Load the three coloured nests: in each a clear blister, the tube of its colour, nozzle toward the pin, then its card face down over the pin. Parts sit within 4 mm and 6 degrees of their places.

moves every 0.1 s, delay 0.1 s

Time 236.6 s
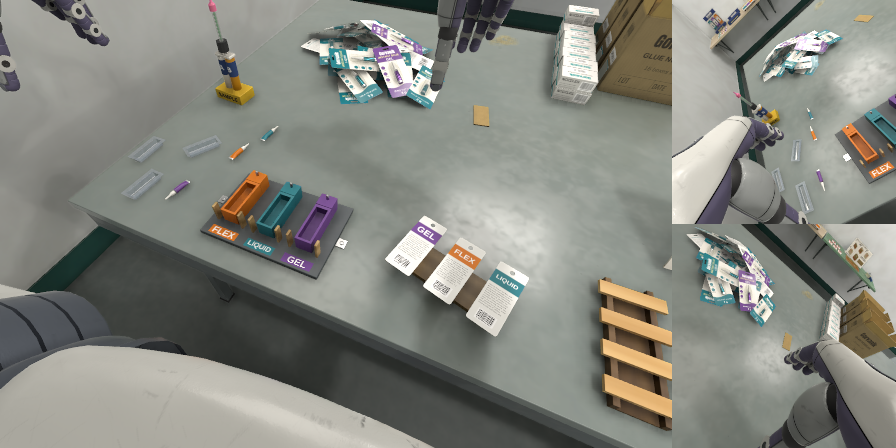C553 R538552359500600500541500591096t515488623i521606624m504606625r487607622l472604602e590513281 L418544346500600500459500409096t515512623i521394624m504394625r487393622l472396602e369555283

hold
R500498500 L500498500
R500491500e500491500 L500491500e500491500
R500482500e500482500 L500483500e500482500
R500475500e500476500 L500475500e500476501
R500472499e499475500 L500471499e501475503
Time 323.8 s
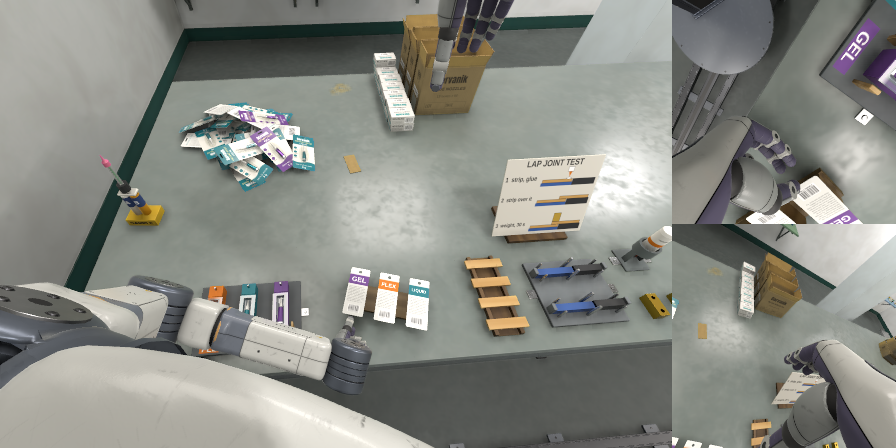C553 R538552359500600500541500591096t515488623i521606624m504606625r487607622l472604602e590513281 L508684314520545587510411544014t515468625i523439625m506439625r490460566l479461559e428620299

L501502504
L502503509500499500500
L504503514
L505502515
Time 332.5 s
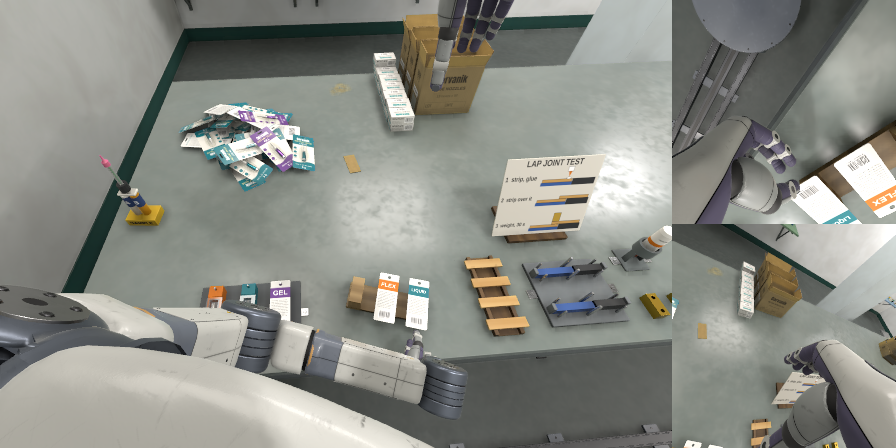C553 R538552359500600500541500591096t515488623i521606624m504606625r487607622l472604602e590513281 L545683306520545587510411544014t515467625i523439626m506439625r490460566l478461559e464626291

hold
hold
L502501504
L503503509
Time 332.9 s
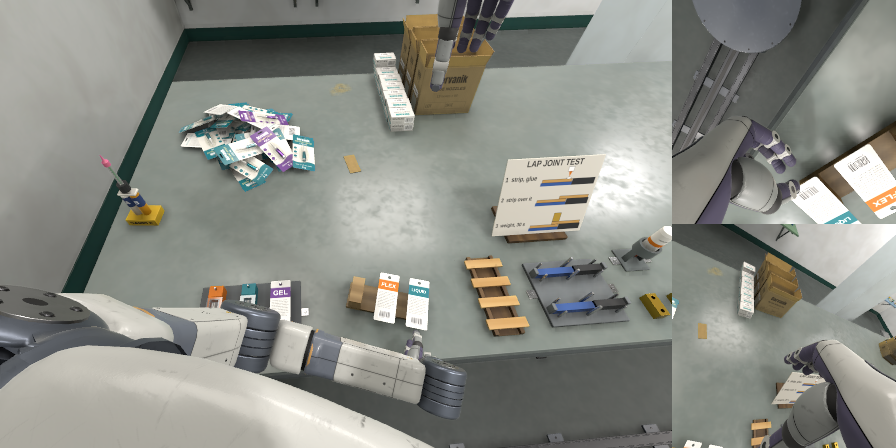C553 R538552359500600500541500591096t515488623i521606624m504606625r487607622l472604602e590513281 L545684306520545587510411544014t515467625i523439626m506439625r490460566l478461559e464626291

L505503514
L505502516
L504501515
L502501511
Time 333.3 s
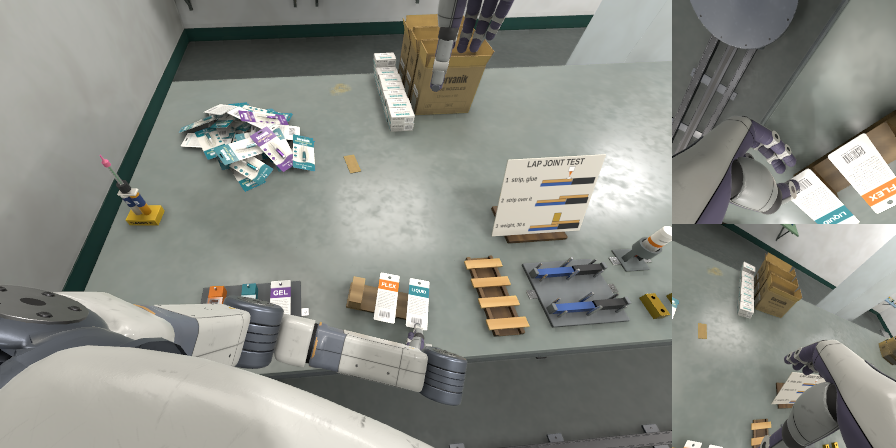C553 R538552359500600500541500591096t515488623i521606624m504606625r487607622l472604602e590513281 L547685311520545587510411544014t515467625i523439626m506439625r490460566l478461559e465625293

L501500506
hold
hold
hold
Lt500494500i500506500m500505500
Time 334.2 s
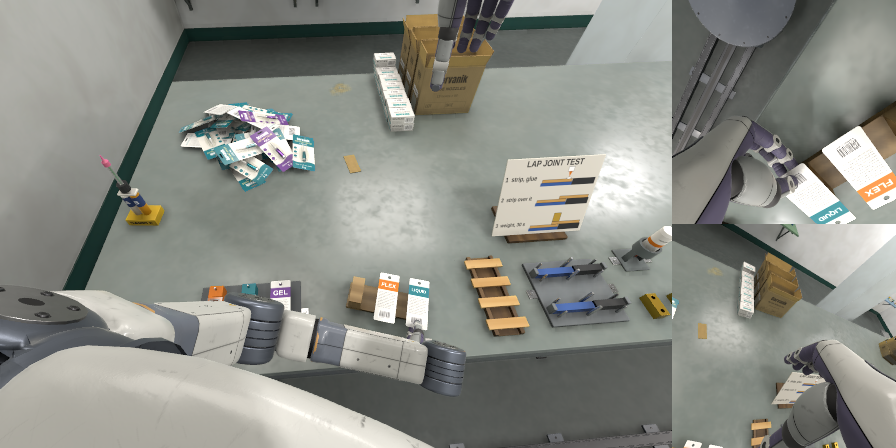C553 R538552359500600500541500591096t515488623i521606624m504606625r487607622l472604602e590513281 L547685313520545587510411544002t515462625i524445626m506444625r490460566l478461559e466624294

Lt500497499i500503499m500503500
Lt501493497i499504498m500501498r500500499
Lt501489496i499504498m500502498r500500497l501499498
Lt502488496i500501499
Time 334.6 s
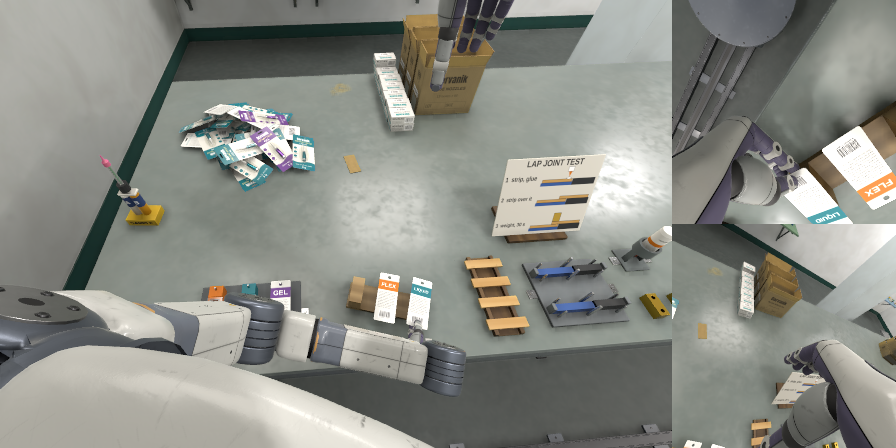C553 R538552359500600500541500591096t515488623i521606624m504606625r487607622l472604602e590513281 L547685313520545587510411544000t514462625i523450626m506446625r490460566l478461559e466624294

Lt502490497r500500497l501499497
L500498500501499500500r500500497
L500494500503499500500
L500485499508500499500r500500497l500500498
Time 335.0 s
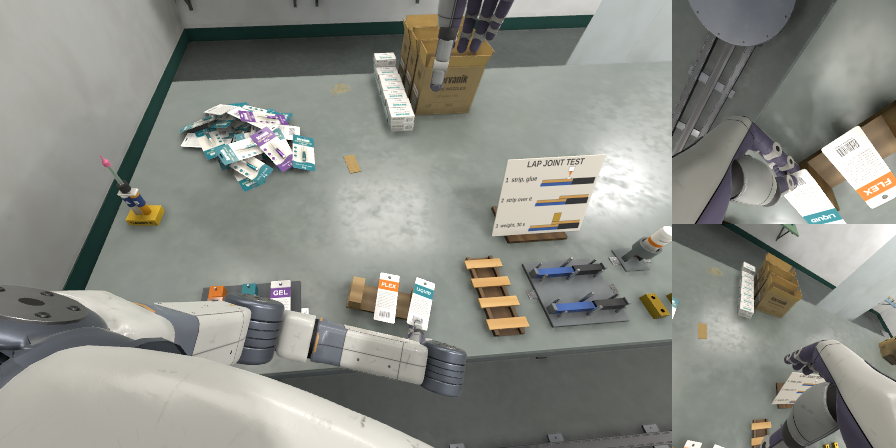C553 R538552359500600500541500591096t515488623i521606624m504606625r487607622l472604602e590513281 L547684314519544588509410543000t514461625i524450626m506446625r490460562l479460556e466624294

L499474499514500497500
L487469499516499496500
L469472499514497497500t503490497r500499498l500499498
L452481498510496499500
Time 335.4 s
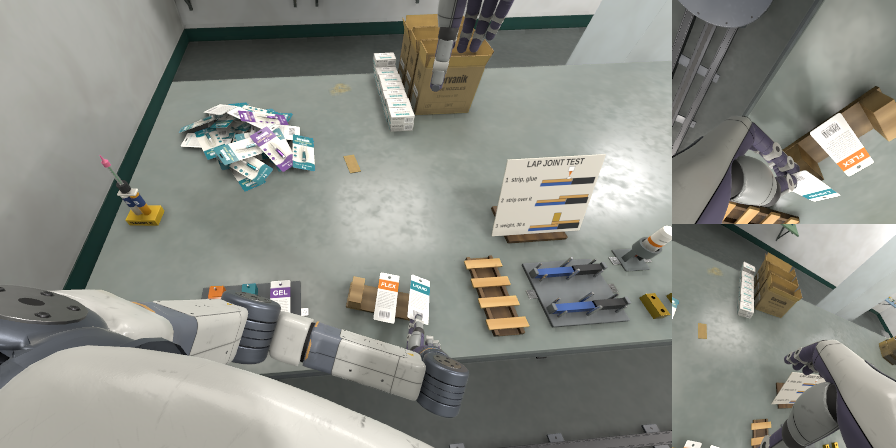C553 R538552359500600500541500591096t515488623i521606624m504606625r487607622l472604602e590513281 L544674313520528594505404527000t514461625i524451625m506446625r490460560l479460554e464625295

L443490498505495500500
L440497498501495500500r499499499
L439499499499494500500
L440499498499494500500
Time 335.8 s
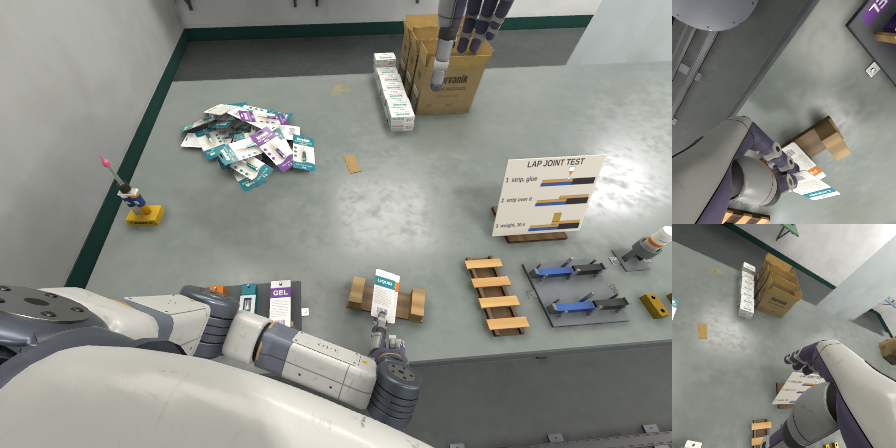C553 R538552359500600500541500591096t515488623i521606624m504606625r487607622l472604602e590513281 L522669313514522596503403522000t514461625i524451625m506446625r490458558l479459553e446625296

L440499498500495500500
L441499498500495500500
L441499499499495501500
L440498499498494501500
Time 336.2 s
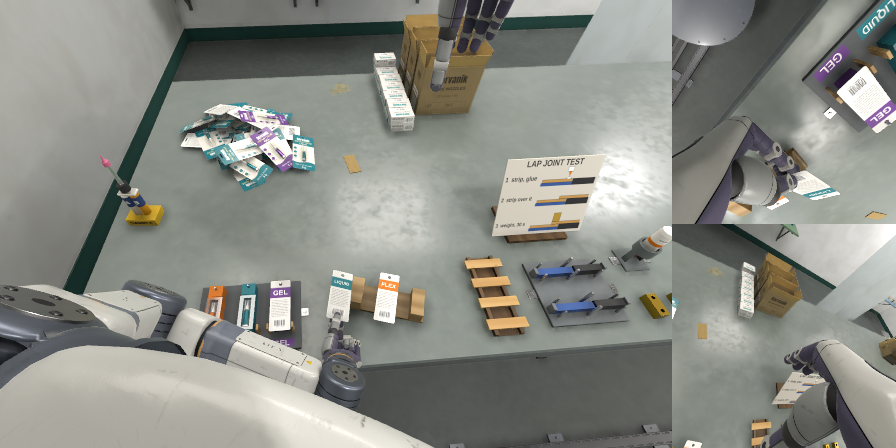C553 R538552359500600500541500591096t515488623i521606624m504606625r487607622l472604602e590513281 L498669312508523597501403523000t514461625i524451625m506446625r490458558l478459553e425620297

L440498498497494500500
L441497498496494500500
L440496499495495500500
L441496499494495500500
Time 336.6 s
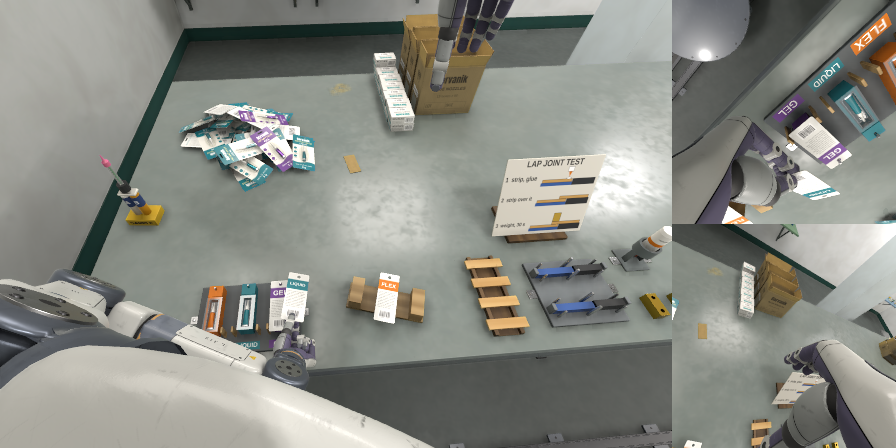C553 R538552359500600500541500591096t515488623i521606624m504606625r487607622l472604602e590513281 L473668312500528596500404528000t514461625i524451625m506446625r490458558l478459553e405610296

L441496499494495500500
L449497499494495500500
L461497499496496500500
L476498499
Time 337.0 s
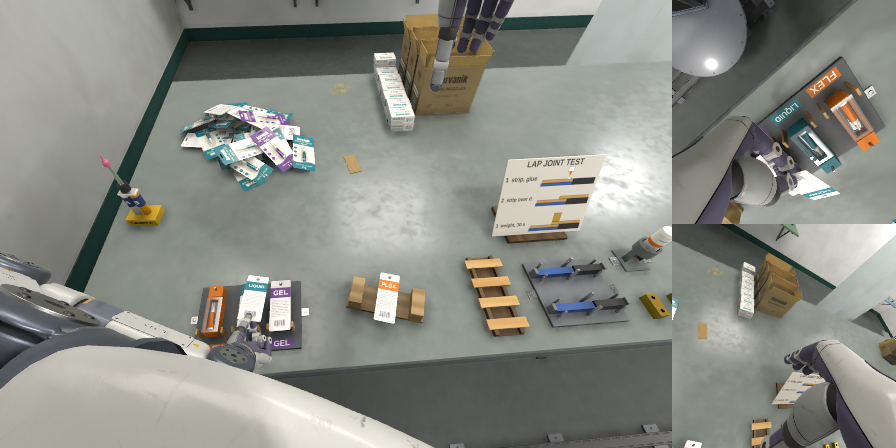C553 R538552359500600500541500591096t515488623i521606624m504606625r487607622l472604602e590513281 L451667311494536593498407536000t514461625i524451625m506446625r490458558l478459553e388593295

L490499500499499500500
hold
hold
hold
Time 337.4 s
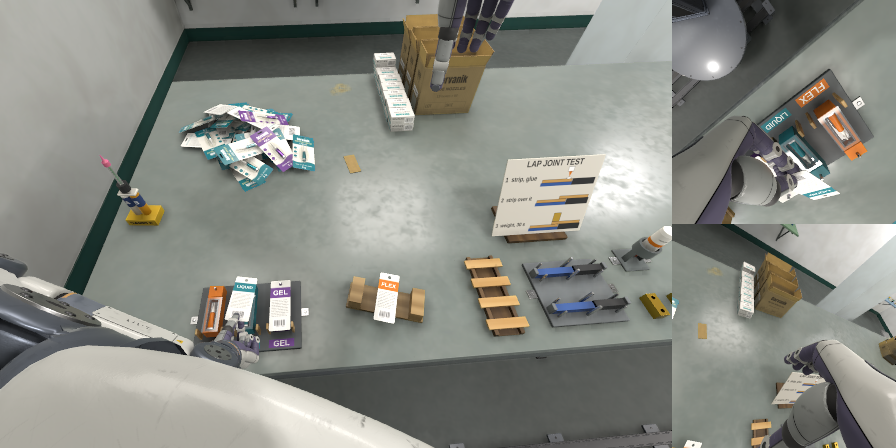C553 R538552359500600500541500591096t515488623i521606624m504606625r487607622l472604602e590513281 L447667311493537592497407537000t514461625i524451625m506446625r490458558l478459553e384588295

L500506501500498497500
L500511501500496494500
L500516501500495491500
L500517501501496491500t504489497i500499500
L500518501501497494500
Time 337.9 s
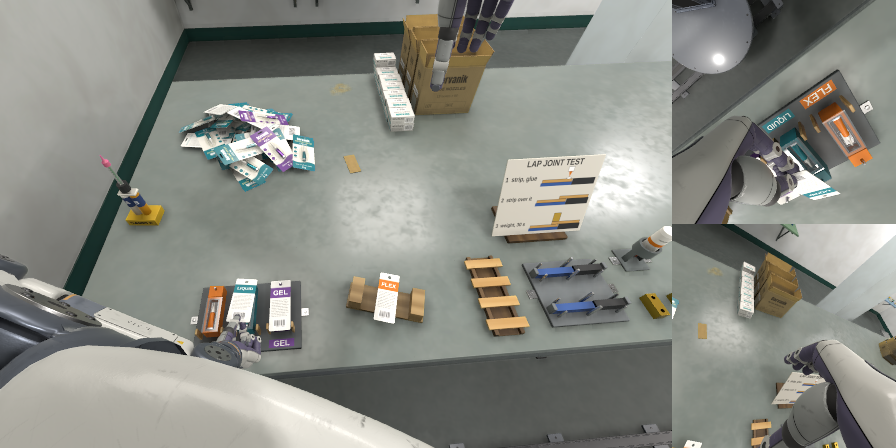C553 R538552359500600500541500591096t515488623i521606624m504606625r487607622l472604602e590513281 L447670311491538592489408537000t514461625i524451625m506446625r490458558l478459553e384588295

L500519500e505507501
L500518499
L500518498
L500517498
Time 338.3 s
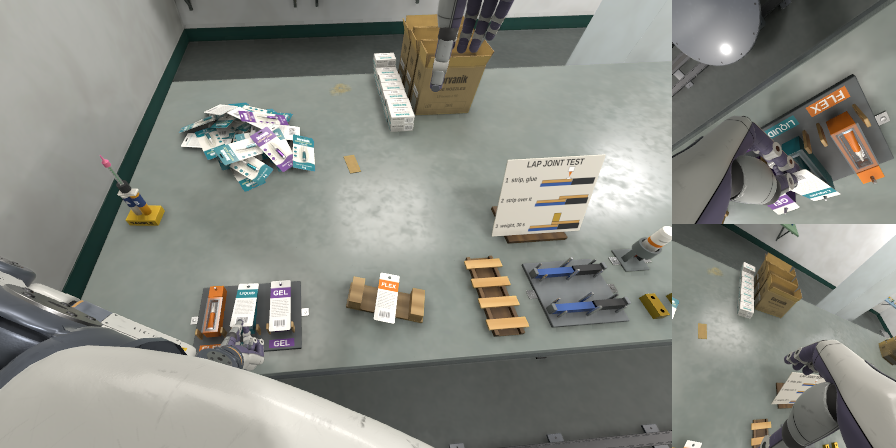C553 R538552359500600500541500591096t515488623i521606624m504606625r487607622l472604602e590513281 L447678312491537592483408536000t515460625i524450626m506446625r490458558l478459553e386591294

L500515498
L500512499
L500510499
L500506500
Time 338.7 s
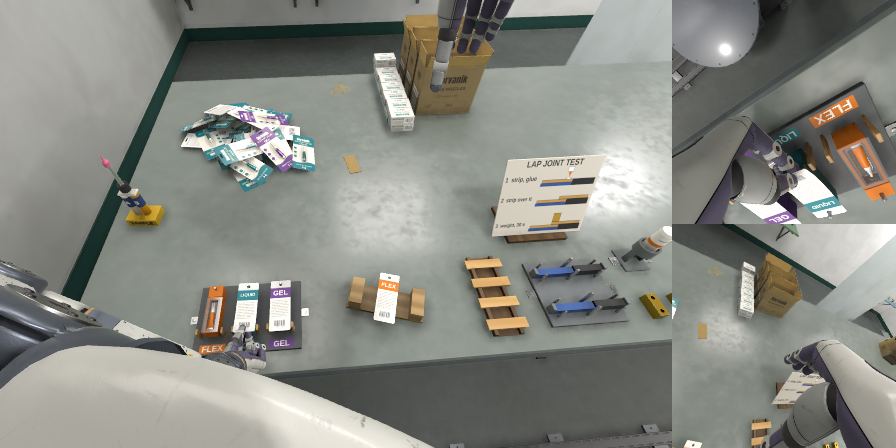C553 R538552359500600500541500591096t515488623i521606624m504606625r487607622l472604602e590513281 L447684311491537592483408536000t515460625i524450626m506446625r490458558l478459553e388595293

L500503500
hold
hold
hold
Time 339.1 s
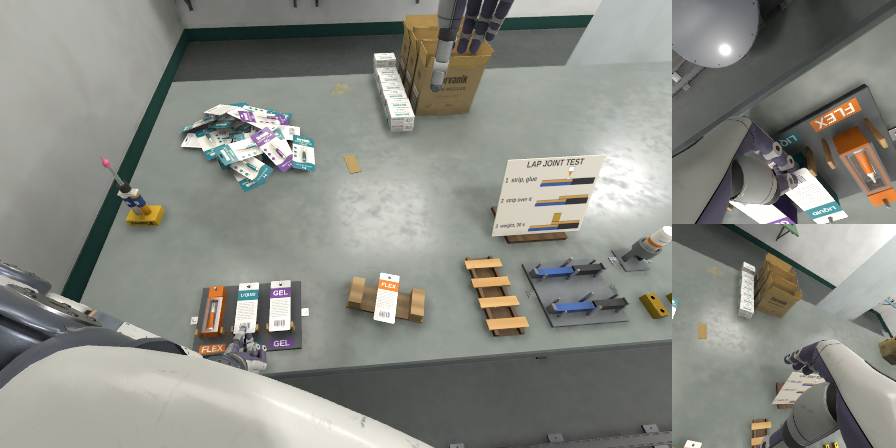C553 R538552359500600500541500591096t515488623i521606624m504606625r487607622l472604602e590513281 L447685311491537592483408536000t515460625i524449626m506446625r490458558l478459553e388595293

Lt501495498m500501499
Lt500499500m500501500
Lt500502500i500497501m500498500
Lt500504500i501492502m500495500
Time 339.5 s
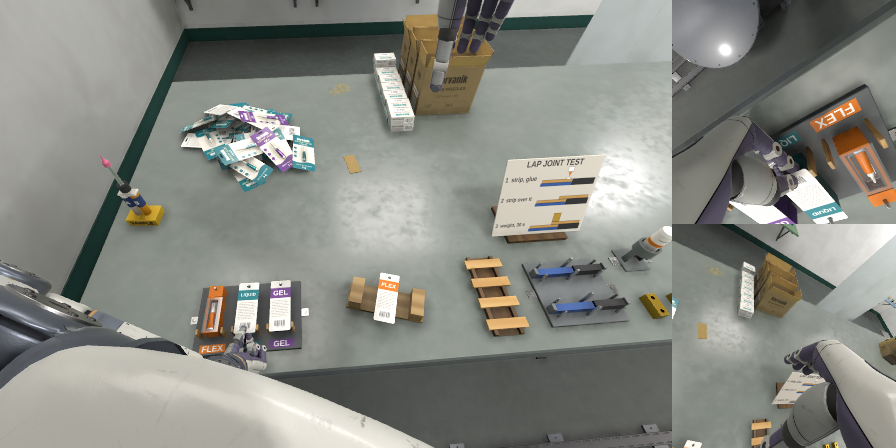C553 R538552359500600500541500591096t515488623i521606624m504606625r487607622l472604602e590513281 L447685311491538592483408536000t514462625i523450626m506446625r490458558l478459553e388595293

L500500500t501508499i500486500m500490500r500500502l500500502
Lt501507499i499491499m500493500r500501504
Lt500503499i500492499m500498500l501503503
Li500498499r500500504l501502503
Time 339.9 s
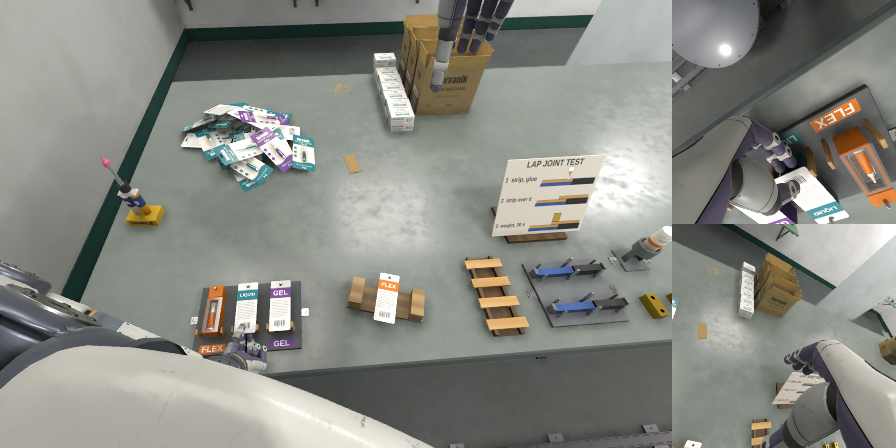C553 R538552359500600500541500591096t515488623i521606624m504606625r487607622l472604602e590513281 L447686311491538592483408536015t515469624i523439626m506437625r490459560l478459554e388595293

Lt500499500r500499503l501501504
Lr500500502
L501500497i500501500r500500502l500500502
L502500492
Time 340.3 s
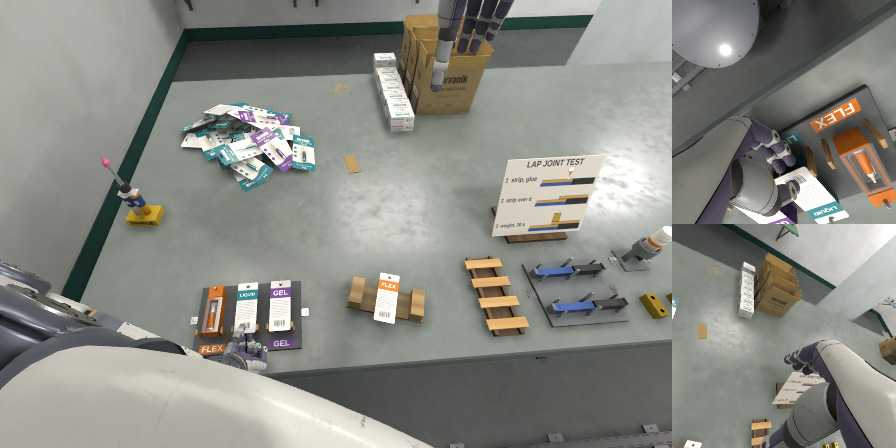C553 R538552359500600500541500591096t515488623i521606624m504606625r487607622l472604602e590513281 L447685311491538592483408536014t515468624i523438625m506439625r490459564l479461558e388595293

L506499486l500500501
L513497481500501501500r500501501
L525494483499503501500
L539490490498505502500
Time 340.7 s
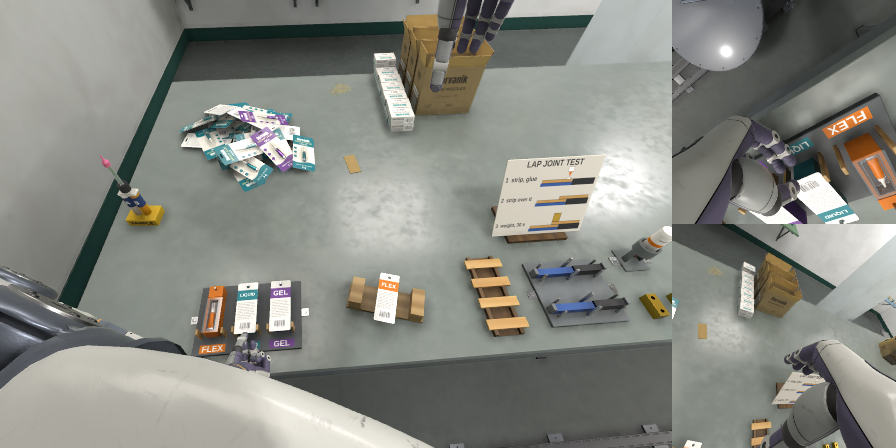C553 R538552359500600500541500591096t515488623i521606624m504606625r487607622l472604602e590513281 L450685305492538592484408536014t515468624i523439625m506439625r490459565l478461560e389598291

L549487499498507502500
L553485504498508502500
L552485507498508502500
L553486508498507502500
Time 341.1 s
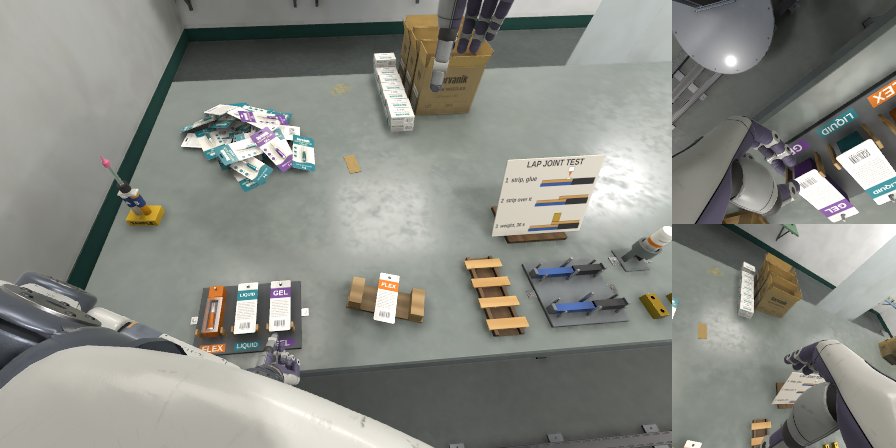C553 R538552359500600500541500591096t515488623i521606624m504606625r487607622l472604602e590513281 L470680304500540591490409540014t515468624i523439625m506439625r490460566l478461560e398606292

L553489507499507502500e540522512
L554492505499508503500e544521512
L555496504499508503500
L555498503498508502500
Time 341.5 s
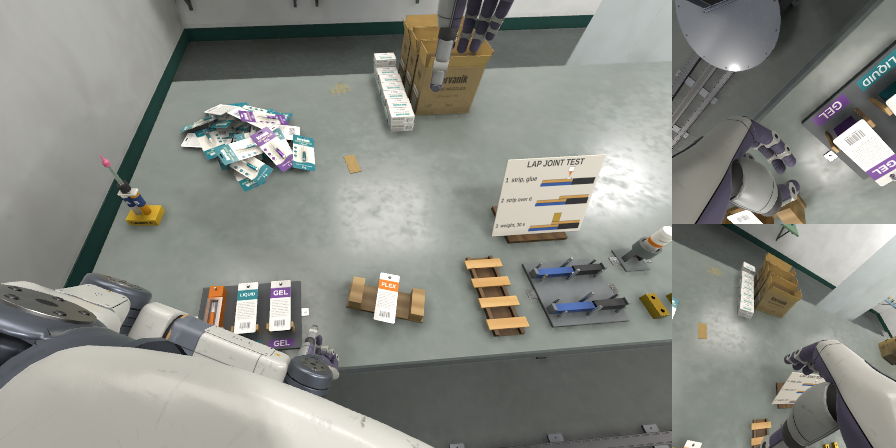C553 R538552359500600500541500591096t515488623i521606624m504606625r487607622l472604602e590513281 L491676307508542590498409542014t515468624i523439625m506439625r490460566l478461560e414615297

L555500503498507502500
L554500503499507503500
L553505504499507503500
L549512505499507502500
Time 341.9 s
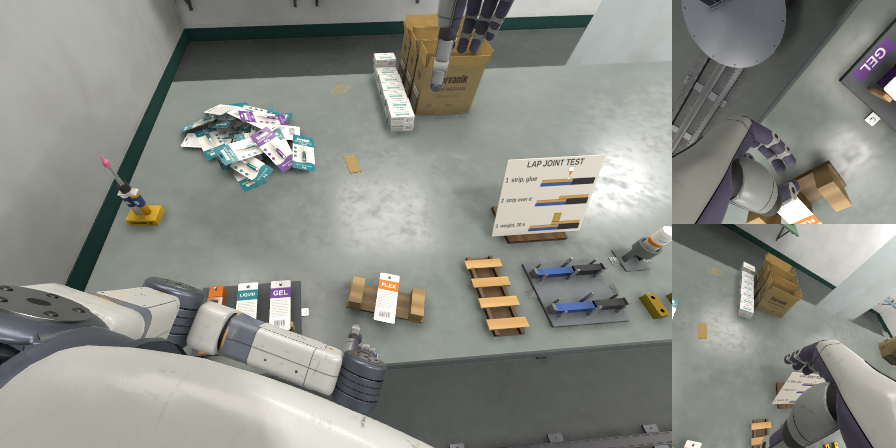C553 R538552359500600500541500591096t515488623i521606624m504606625r487607622l472604602e590513281 L514676308515544589506410544014t515468624i523439625m506439625r490460566l478461560e433621299

L538517506499506501500
L520520505
L507516504
L500509502
